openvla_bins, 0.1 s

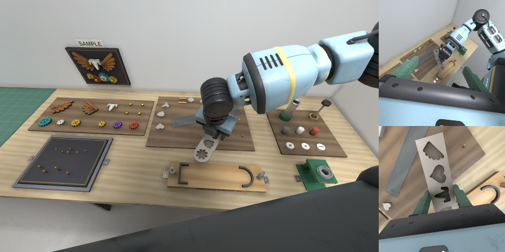R 91 25 540, 13 44 89, 86 40 -33, 54. L -117 -157 135, 66 8 75, 53 66 -53, 110. Base. Head -11 51. Camera 536, 0 -63 -78

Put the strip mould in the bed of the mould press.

129 130 125 127 115 111 113 128 128 128 128 128 128 255 128 128 128 128 128
